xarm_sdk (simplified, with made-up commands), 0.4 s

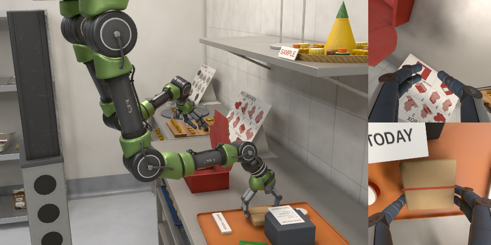R 568 -215 891, 0 0 -100, -97 23 0, 85, tips 0 -51 145, 12 52 146, -12 51 146. L 615 419 1031, 52 -11 -85, -27 92 -29, 30, tips 0 24 145, 12 -23 147, -12 -23 146. Base. Camera -153 -1305 1571, 36 89 -27, 92 -38 -3
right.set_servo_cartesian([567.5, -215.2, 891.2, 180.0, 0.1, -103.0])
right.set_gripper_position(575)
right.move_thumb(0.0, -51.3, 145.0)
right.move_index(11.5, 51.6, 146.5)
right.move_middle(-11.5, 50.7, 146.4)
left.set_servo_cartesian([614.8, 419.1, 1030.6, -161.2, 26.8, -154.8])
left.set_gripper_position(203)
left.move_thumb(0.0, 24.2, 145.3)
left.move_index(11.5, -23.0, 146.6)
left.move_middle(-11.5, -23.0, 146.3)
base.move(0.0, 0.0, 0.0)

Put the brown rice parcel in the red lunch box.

right.set_servo_cartesian([529.3, -140.4, 937.1, 178.5, 2.3, -100.5])
right.set_gripper_position(475)
right.move_thumb(0.0, -39.8, 145.1)
right.move_index(11.5, 41.9, 146.5)
right.move_middle(-11.5, 42.1, 146.5)
left.set_servo_cartesian([614.6, 419.1, 1030.8, -161.2, 26.8, -154.8])
left.set_gripper_position(202)
left.move_thumb(0.0, 23.9, 145.2)
left.move_index(11.5, -22.2, 145.9)
left.move_middle(-11.5, -22.9, 146.3)
